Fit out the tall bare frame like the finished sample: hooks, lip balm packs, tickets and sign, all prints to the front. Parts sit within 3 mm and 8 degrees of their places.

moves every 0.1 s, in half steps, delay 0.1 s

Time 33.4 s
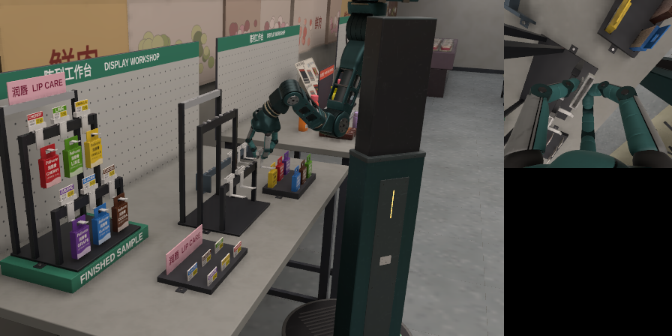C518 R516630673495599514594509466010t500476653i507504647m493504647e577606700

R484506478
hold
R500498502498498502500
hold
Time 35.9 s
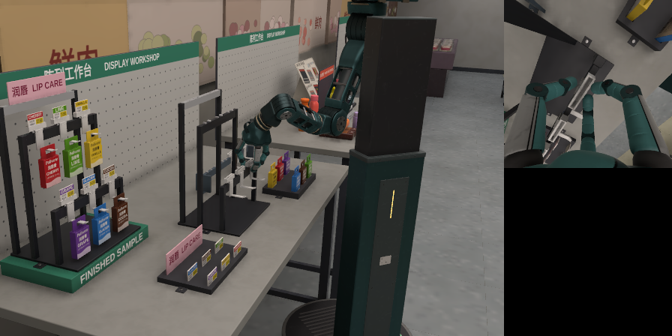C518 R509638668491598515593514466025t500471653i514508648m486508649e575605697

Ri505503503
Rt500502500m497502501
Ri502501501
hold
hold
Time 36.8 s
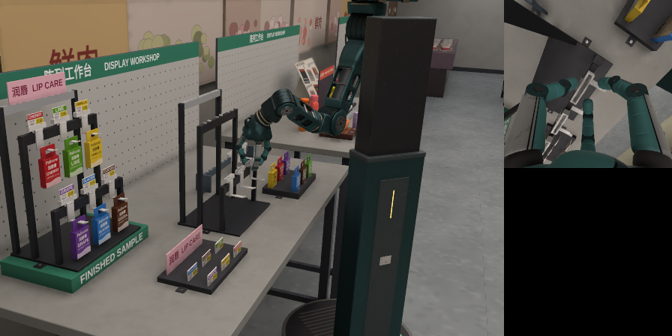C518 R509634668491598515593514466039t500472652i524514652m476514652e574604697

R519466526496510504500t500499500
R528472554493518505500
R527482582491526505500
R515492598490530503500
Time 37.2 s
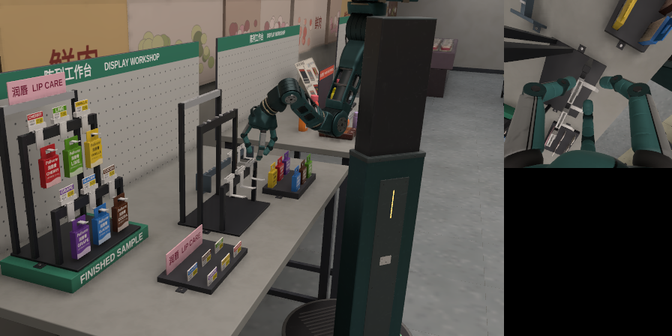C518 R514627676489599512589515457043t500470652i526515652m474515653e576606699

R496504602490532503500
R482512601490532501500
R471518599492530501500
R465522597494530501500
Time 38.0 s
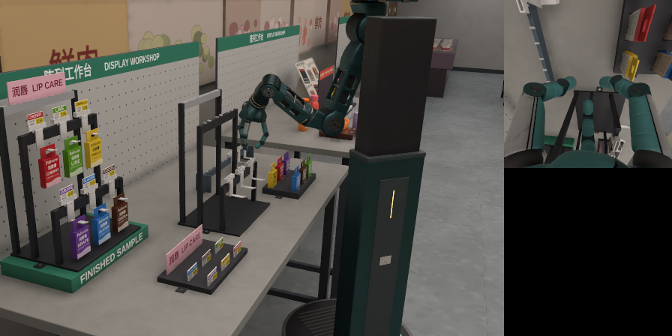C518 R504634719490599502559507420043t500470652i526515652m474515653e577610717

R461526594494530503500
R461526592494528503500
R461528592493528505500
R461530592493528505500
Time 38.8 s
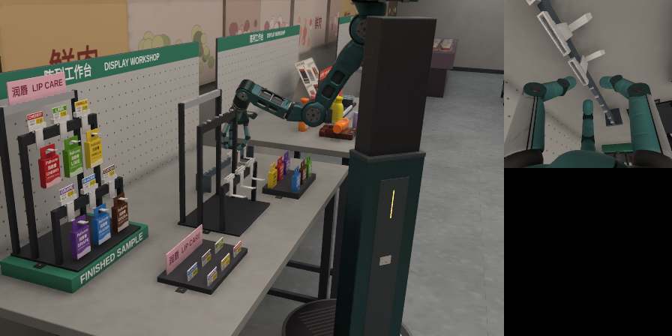C518 R488646759485599495520498402043t500470652i526515652m474515653e564605731

R492508521500508502500
R499502506
hold
hold
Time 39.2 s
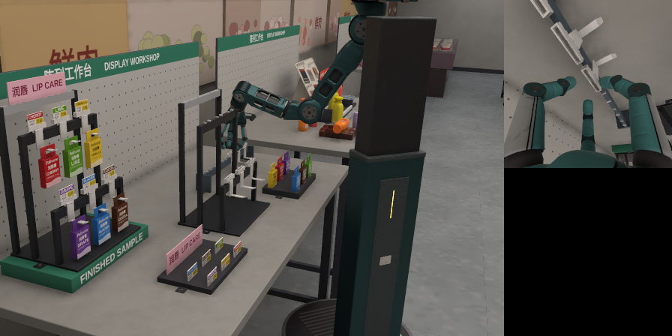C518 R486648763483598495515498401043t500470652i526515652m474515653e562603734

hold
R496518500
R494534499
R496538502
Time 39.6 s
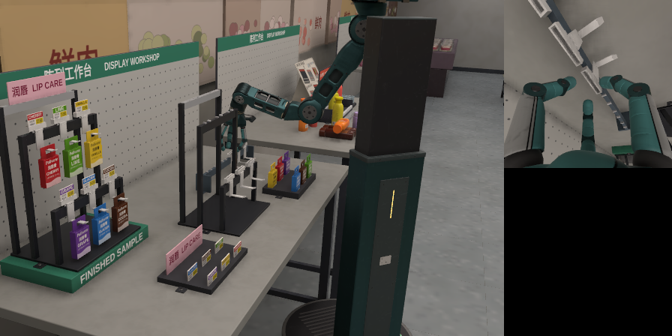C518 R486651763484599495515498401043t500470652i526515652m474515653e562603734

R496534502t500503500i498499500m503498500
R494528503t500508500i493496500m508495500
R492522503t500512500i490494500m511494500
Rt500512500i495497500m511493499
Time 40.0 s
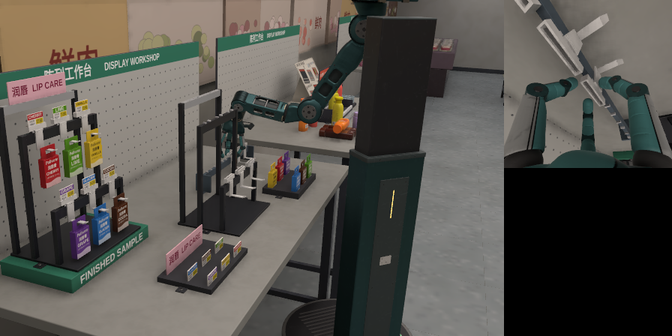C518 R485658763484599495515498401035t500475653i524514653m479512653e561603734

R496502502t500512500i500500499
Rt500501498i493496496m503498497
Rt500503496i486492493m507496494
Rt500506494i478488490m513493491
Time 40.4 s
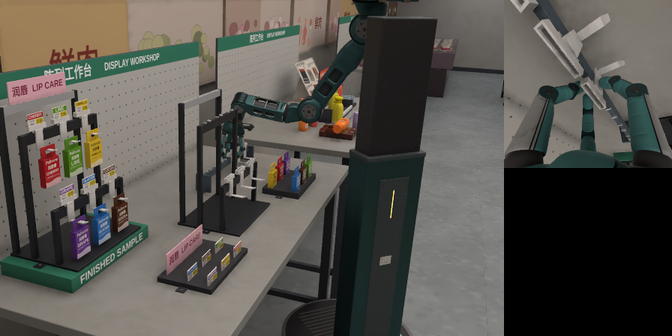C518 R484659763484599495515498401021t500485652i524514653m488507651e561603734

Rt500508495i478487490m512493492
Rt500507497i478488490m509495495
R494496503
R496486502
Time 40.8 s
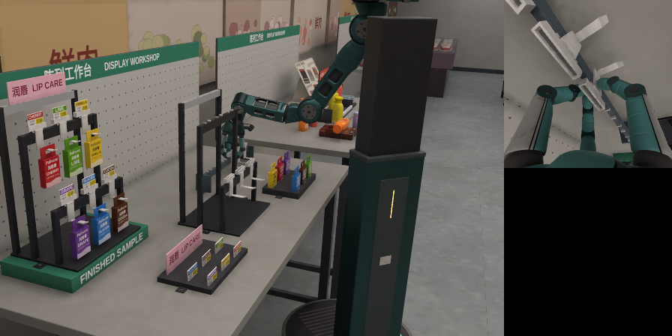C518 R485659763484599495515498401011t500490647i521512652m493504647e561603734

R500476500m508495495
R506470497t500503498
R511468493
R517464488502498502500
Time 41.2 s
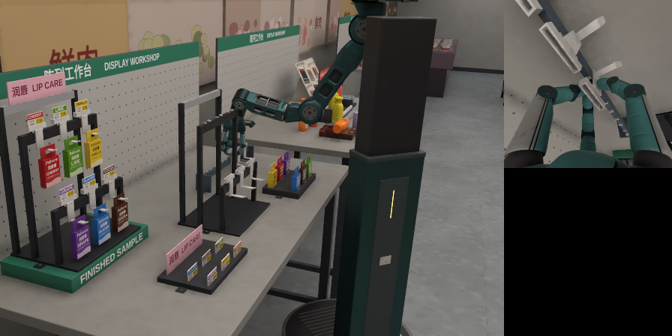C518 R486654763483599495515498401011t500491648i521512652m493504647e562604734

R521462478502496500500t500499501i485491493m503498499
R515456457500490500500
R505446436502482502500
R498444425502478502500m504497498
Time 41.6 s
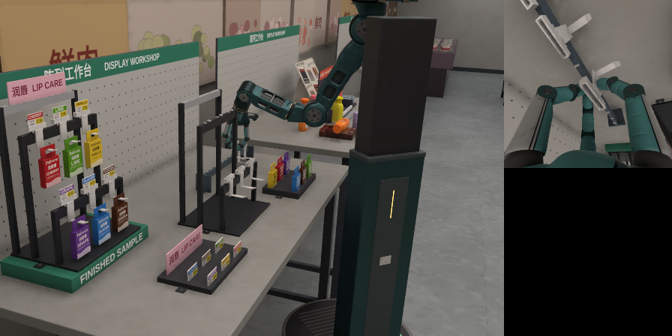C518 R489645756482598495520499402012t500490648i521512653m493504648e565606731

R495444421502478500500t500502499i482490491m506496496
R493442421502478500500t500503498i480489490m508495495
R495440423502478502500t500502499i482490491m506497497
R497442423502478502500t500503499i481489490m507496496
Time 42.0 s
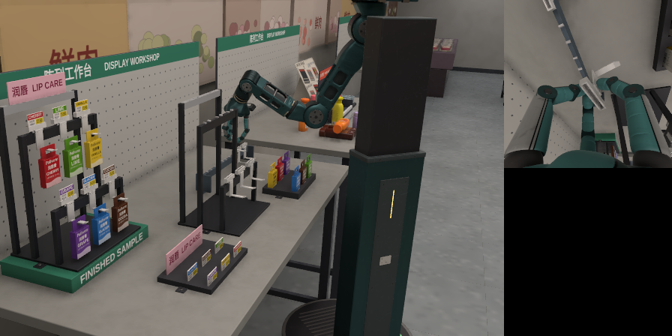C518 R488632738482598495536502407011t500490648i521512653m493504647e564605725

R497442421500476502500t500503498i480488489m508495495
R495444423500478502500t500499500i485491493m503498498
R494448429502480502500
R494458443502484502500
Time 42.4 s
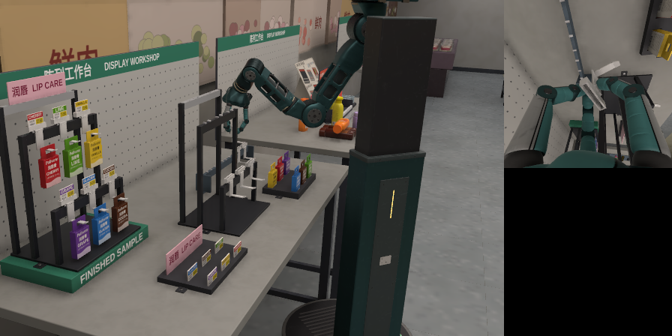C518 R487620721481598493551504414011t500490648i521512653m493504647e561603719

R496470461500488502500
R500486482
R500496496498498500500
hold
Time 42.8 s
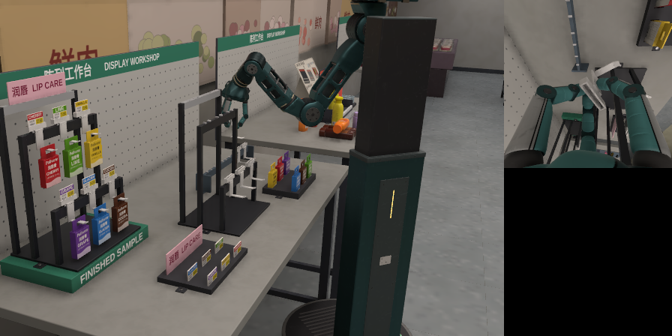C518 R487614714481598492558505418012t500490648i521512653m493504647e558601715

hold
hold
hold
B498500498
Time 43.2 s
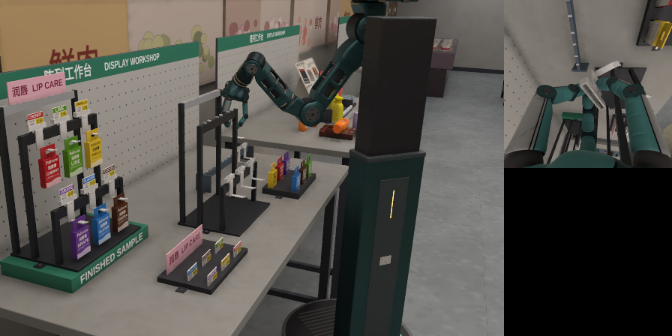C518 R487614714481598492558504418012t500490648i521512653m493504647e558601715

B492500492
B483500483
B473501474
B464501466
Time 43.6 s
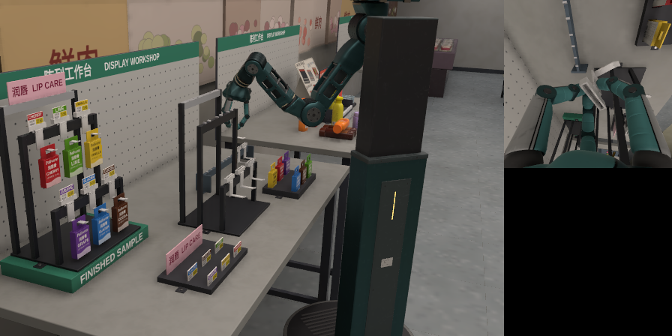C518 R488615715481598492555504417012t500489648i521512653m493504647e559601713

B456502461
R502498496 B449502454
B443503449
B439503444
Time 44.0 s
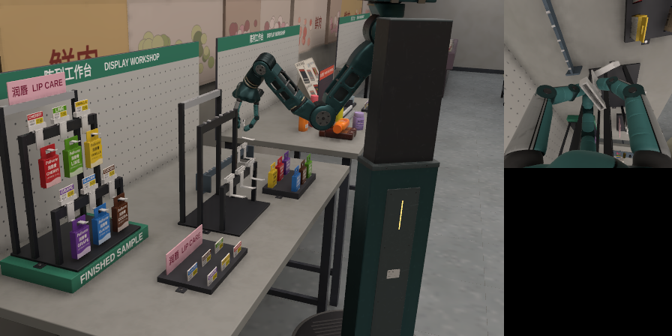C518 R498614711479598495544504410012t500489648i521512653m493504647e567601702

B436503441
B433504439
B432504437
B432504439
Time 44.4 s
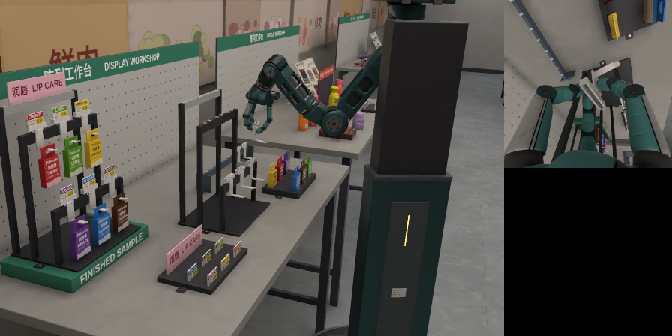C518 R509614704479598499526504404012t500489648i521512653m493504647e575601683

B434504441
R498502502 B437504443
B442503447
B447503453
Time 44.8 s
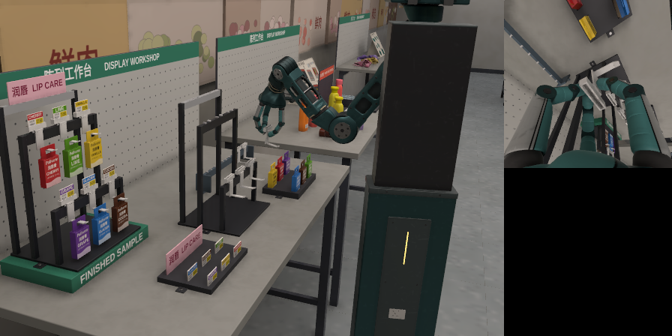C518 R519614695479598503508505400012t500489648i521512653m493504647e580601662

B453502458
B461502465
B469501472
R500500504 B478501481
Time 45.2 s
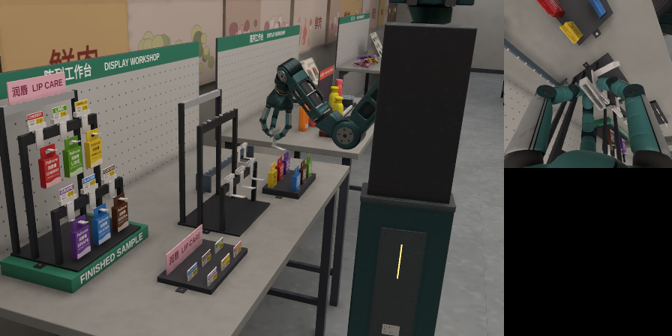C518 R525614688480598506496505400012t500489648i521512653m493504647e581601646

B487501489
R500502504
hold
hold
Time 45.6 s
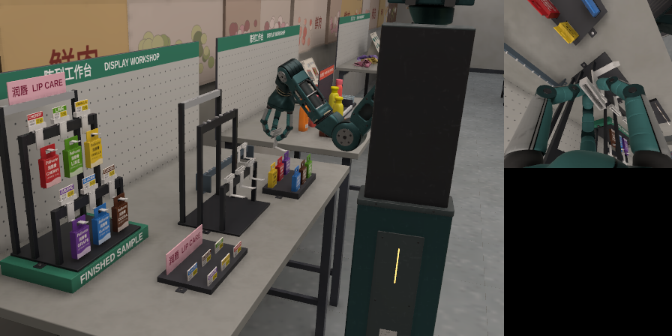C518 R525614685480598506493505400012t500490648i521512653m493504647e581601641

hold
hold
hold
hold
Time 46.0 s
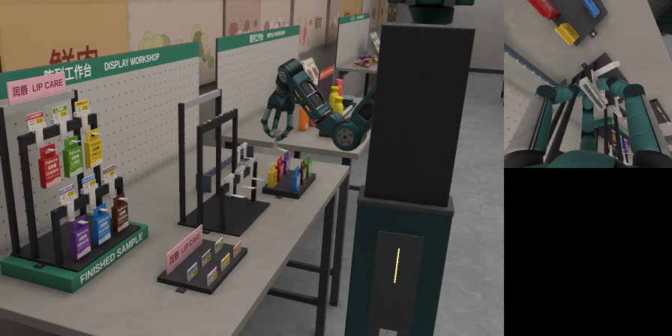C518 R526615686480598506493504400012t500490648i521512653m493504647e581601641

hold
R485488486500496500500 B500500500
R467476470502490498500
R451464454504486496500
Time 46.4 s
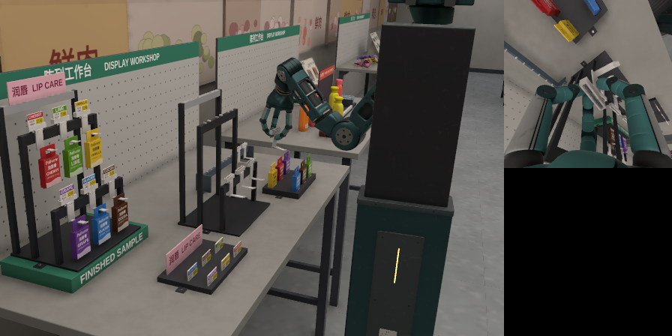C518 R523613684480598506495505400012t500489648i521512653m493504647e580601641

R438456441504484496500
R433450436504482498500
R433450436504482498500
R435450436504482498500
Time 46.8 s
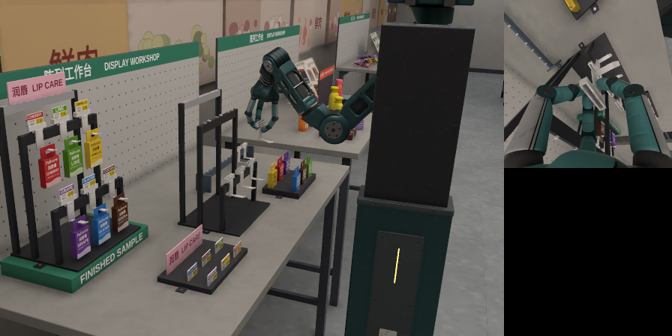C518 R510603671481598507508508401012t500489648i521512653m493504647e570595637

R435450436502482498500
R435452436500484496500
R433454434500486496500
R431458434496490496500
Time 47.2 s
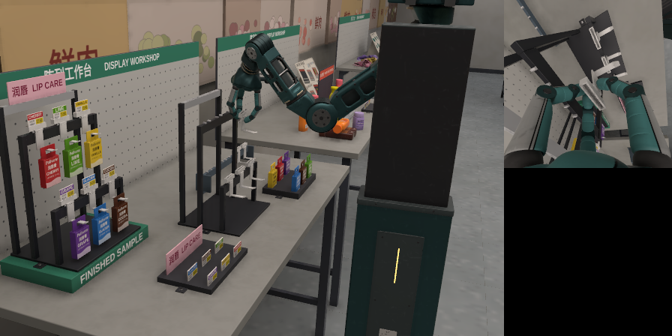C518 R495592657483598506521510403012t500489648i521512653m493504647e558585630

R429464434493496493500
R429478434487504492500i484491492m504498498
R435494438483512492500t500502499i482490491m506497497
R451504454483514492500t500503499i481489490m508496496
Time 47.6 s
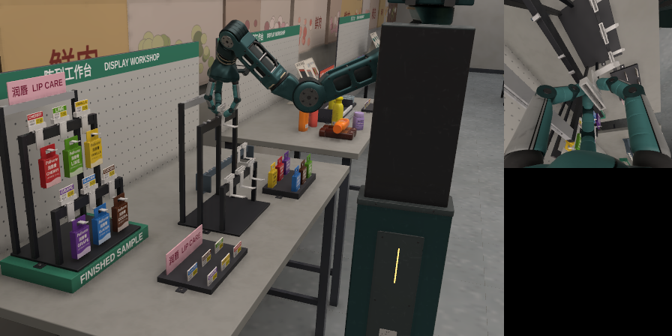C518 R480586642489599499521502402012t500490648i521512653m493504647e546569624

R471506471487512494500t500504498i480488489m509495495
R487504488492506499500
Rt500501500i482490491m506497497
R502500502t500499501i485492493m503498499
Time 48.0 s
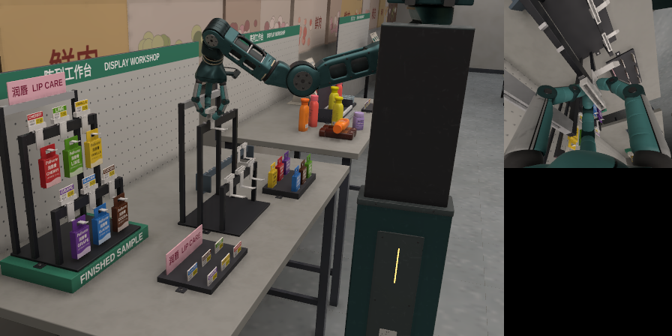C518 R474587636492599492515493401011t500491647i521512653m493504647e541557622

hold
R498502500
R488508503
R481516506502502500500
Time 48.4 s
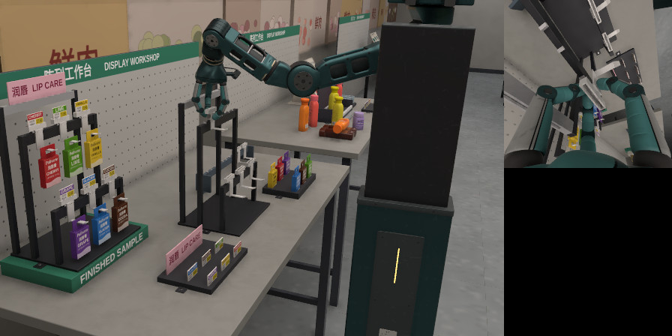C518 R474588636492599492515493401012t500490648i521512653m493504648e541558622

R485522506
R494522503
R500522500
R500520498
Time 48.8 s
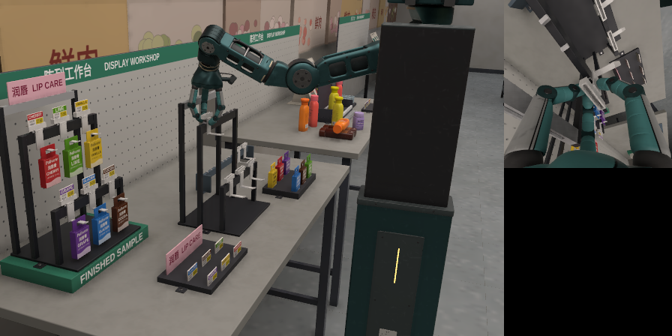C518 R471592638492599493514494401012t500490648i521512653m493504648e540556622

R500512498
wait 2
Rt500498501i487492494m502499499
Rt500492502i493496496m495503501
Rt500486504i500500499m487507504
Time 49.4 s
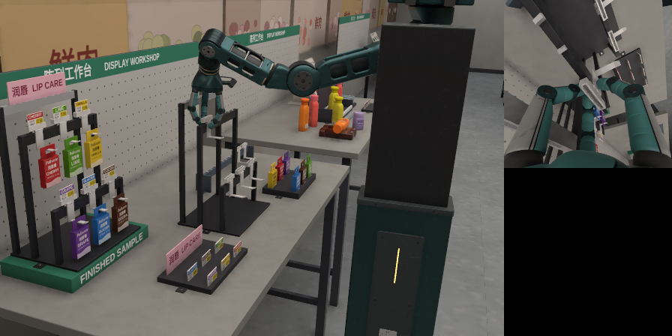C518 R471594637492599493514494401012t500489648i521512653m493504648e541557622

R500502500t500486504i502501500m485509505
Rt500490502i503502500m486508504
Rm493504502
hold
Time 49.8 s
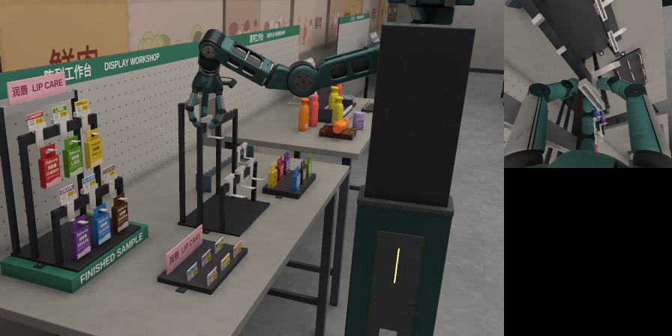C518 R471594637492599493514494401033t500475652i522513652m479512652e541558622

hold
hold
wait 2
R502484500
R502468500t500497500i502501500m498501499
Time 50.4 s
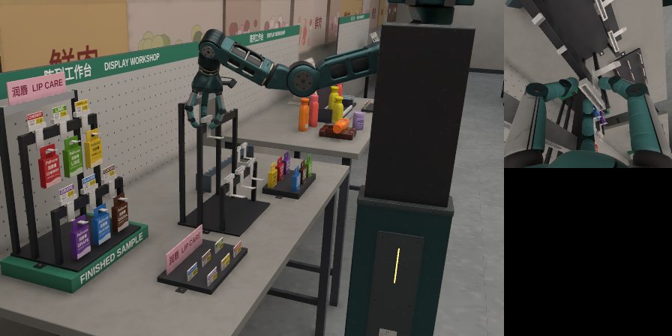C518 R471594637492599493514494401038t500473652i524514652m476514653e541558622

R504460500i503501500
R510462501502498500500
R522464515505492507500m498501500
R537472530509488513500
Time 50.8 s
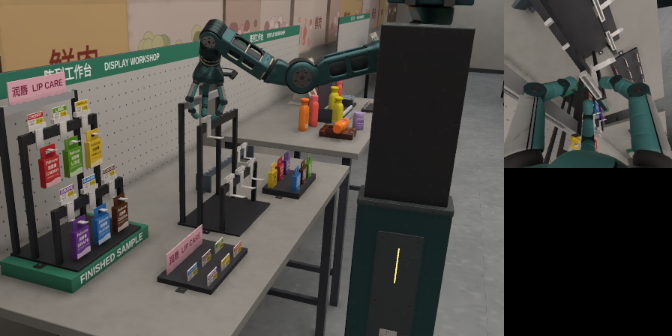C518 R472587637491599493514494401042t500470652i526515652m475515652e540555622

R555484551512488515500
R567496566512488517500
R568510572509492513500
R564522574505498509500
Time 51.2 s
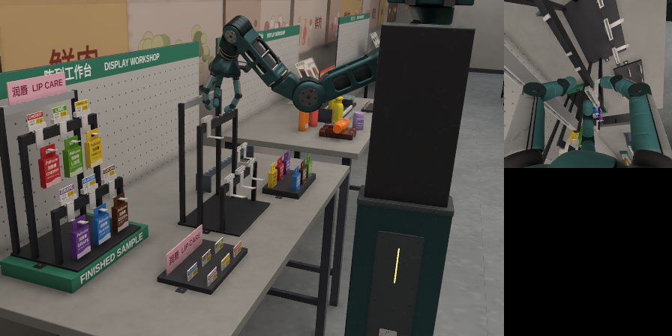C518 R483583648480598500523505403044t500470652i526515652m474515652e548571626

R560534571502504504500
R559542567500508500500
R559544565498512500500
R561546563498512500500
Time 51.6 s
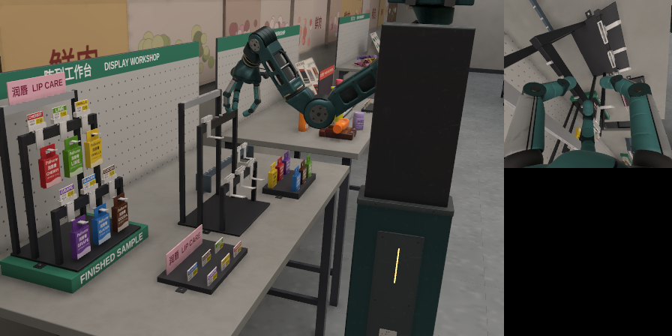C518 R497590663476597502521508403044t500470652i526515652m474515652e558584635

R561544563498510502500
R558540559500508502500
R545532545
R529524531500504500500
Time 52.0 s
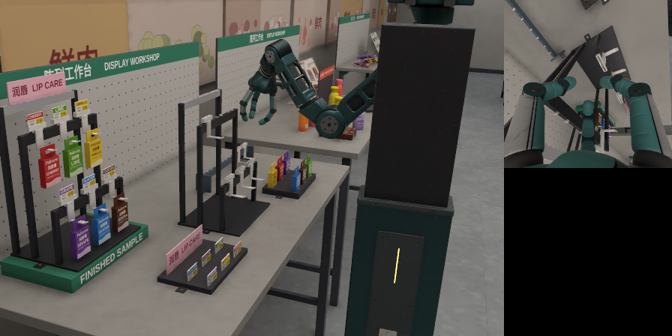C518 R510599677475597503514506401044t500470652i526515652m474515652e569593641

R512512515
R504502504
hold
hold
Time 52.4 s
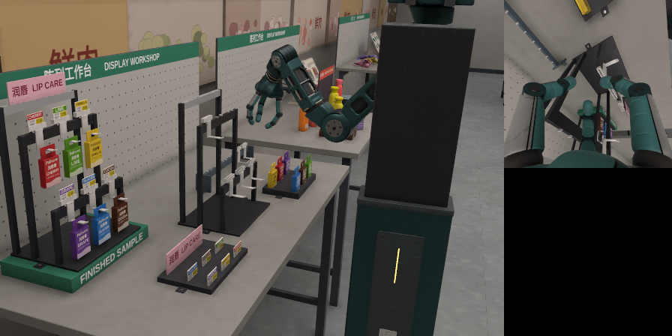C518 R514603682475597503512506401044t500470652i526515652m474515652e572595643

R500500500
hold
B505500503
B514500509
B524500516
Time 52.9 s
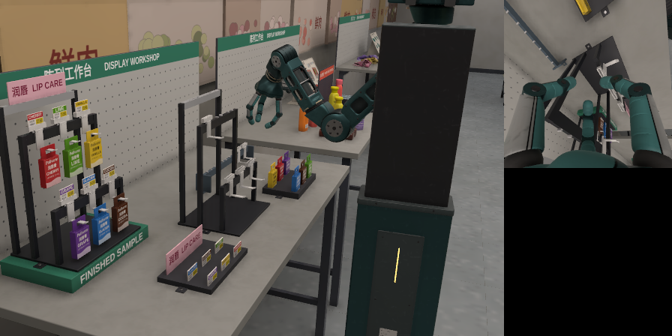C518 R513602682475597503513507401044t500470652i526515652m474515652e572595643

B533501521
R501502508 B541501527
B549501531
R500500502 B555502535
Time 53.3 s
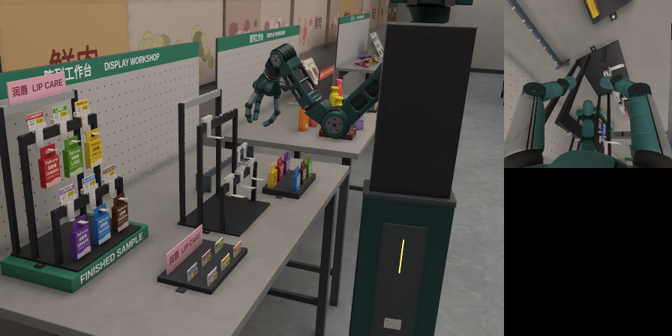C518 R512603689475597501520506402044t500470652i526515652m474515652e573595653

B560502540
B564502542
B567503544
B568503546
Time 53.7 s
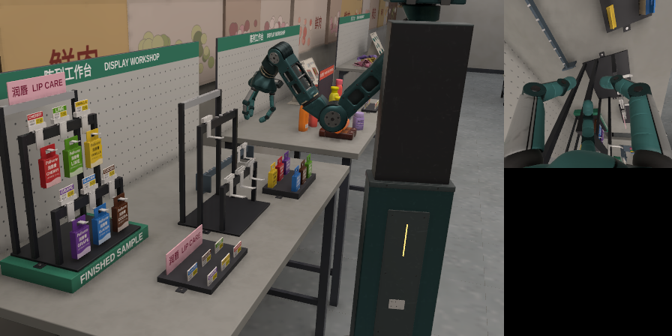C518 R508602702475597498532506405044t500470652i526515652m474515652e573595673

B568503544
B565503542
B562502540
B557502536
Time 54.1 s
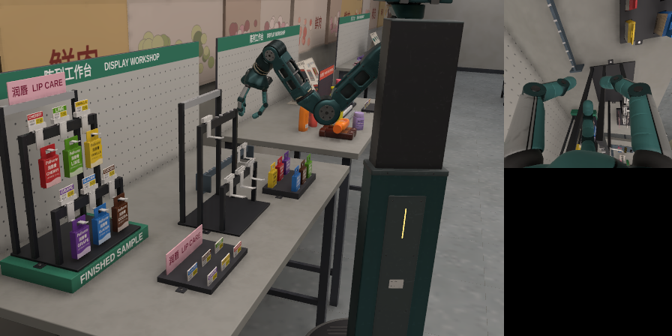C518 R502603715475597494545506411044t500470652i526515652m474515652e570595696

B552502534
B545502530
B536501523
B527501517
